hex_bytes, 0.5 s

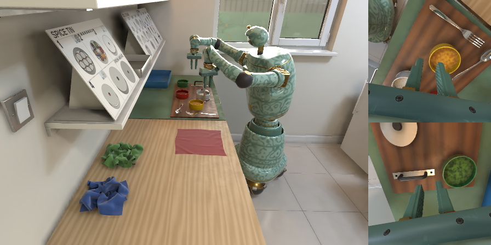R 88 499 1887, 0 100 0, -99 0 -12, 22. L 162 500 1445, 1 100 1, -94 1 -33, 24. Base. Camera 676, 1 47 88, 100 -2 0

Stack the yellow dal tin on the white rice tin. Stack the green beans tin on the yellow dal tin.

6AF94EA0A800800800CBF6E4879A0A802808A06C8D800800800
